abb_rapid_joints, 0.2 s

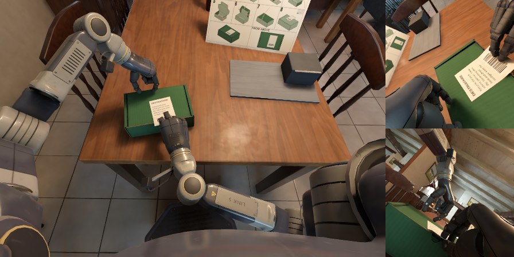R joints -69 -11 7 108 -83 -56 81, 412 28 841, 78 11 -62, 61 8 79, 0, tips 15 40 124, 24 52 125, 6 53 125, -10 40 59, -21 40 53. L joints 22 70 -65 59 86 -85 -54, 558 84 849, -6 12 -99, -7 99 12, 21, tips 15 -22 125, 15 -71 125, 6 -44 74, -10 -40 66, -21 -39 60. Torso joints 494. Base. Head -9 60. Camera 96 -10 1338, 49 -8 -87, -16 -99 0
T_ROB_R: MoveAbsJ [-69.3,-11.5,6.5,108.1,-82.9,-55.6,81.3], vmax, fine, tool0;
T_ROB_R: g_MoveTo 0.0;
T_ROB_R: Set_thumb [15.1,40.2,123.6];
T_ROB_R: Set_index [23.8,52.5,124.8];
T_ROB_R: Set_middle [6.3,53.0,124.8];
T_ROB_R: Set_ring [-9.6,40.3,58.9];
T_ROB_R: Set_little [-21.2,40.1,53.4];
T_ROB_L: MoveAbsJ [22.4,70.2,-64.6,59.5,85.8,-85.1,-54.0], vmax, fine, tool0;
T_ROB_L: g_MoveTo 20.6;
T_ROB_L: Set_thumb [14.9,-21.8,124.8];
T_ROB_L: Set_index [14.9,-70.9,125.2];
T_ROB_L: Set_middle [6.4,-43.8,74.5];
T_ROB_L: Set_ring [-9.9,-40.3,66.3];
T_ROB_L: Set_little [-21.4,-39.1,59.6];
Set_torso [494.2];
Set_base [0.0,0.0,0.0];
Set_head [-9.2,60.3];

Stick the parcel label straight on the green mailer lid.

T_ROB_R: MoveAbsJ [-69.2,-11.4,6.6,108.1,-82.5,-55.4,81.0], vmax, fine, tool0;
T_ROB_R: Set_thumb [16.3,51.3,119.8];
T_ROB_R: Set_index [21.8,46.7,122.8];
T_ROB_R: Set_middle [5.5,46.9,121.5];
T_ROB_R: Set_ring [-9.7,41.3,56.6];
T_ROB_R: Set_little [-21.1,40.9,52.0];
T_ROB_L: MoveAbsJ [22.2,70.0,-65.1,58.9,85.2,-84.9,-54.2], vmax, fine, tool0;
T_ROB_L: g_MoveTo 24.1;
T_ROB_L: Set_thumb [14.8,-21.7,124.8];
T_ROB_L: Set_index [13.3,-77.8,126.2];
T_ROB_L: Set_little [-20.7,-39.1,59.2];
Set_base [0.0,0.1,0.0];
